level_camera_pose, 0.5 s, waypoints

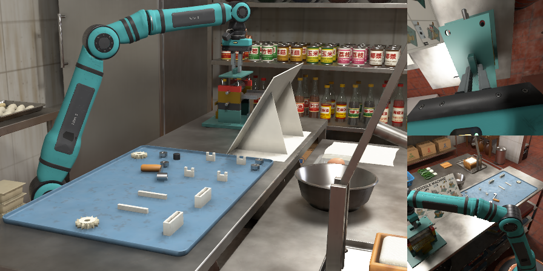R 132 275 2169, 0 100 -1, -94 0 34, 14. Base. Camera 495, 0 25 97, 100 0 0
R533569792500600499406500534014 B500500500

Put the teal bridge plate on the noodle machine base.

R533572792500600500406501533000
